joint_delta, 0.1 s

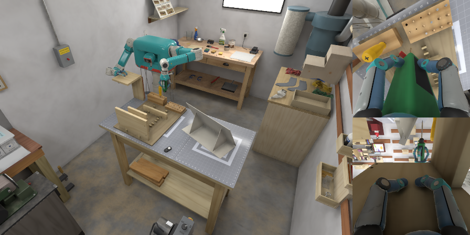R joints 28 21 -17 98 108 -62 -106, 446 -36 1232, 2 100 2, -71 0 71, 22, tips 0 -17 122, 18 0 123, 0 18 122, -18 0 123. L joints 85 88 -83 118 102 -80 -24, 387 365 1213, 0 -1 -100, -33 94 -1, 35, tips 0 23 121, 24 0 122, 0 -26 122, -24 0 122. Torso joints 654. Base. Camera 1671 1226 2123, -67 -39 -63, -50 86 0

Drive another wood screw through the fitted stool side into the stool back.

R500500500500499499497485t500530479i458499460m500459461r542499459 L467594499518498512459485t500471481i458500467m500543466r541500467 B500500500
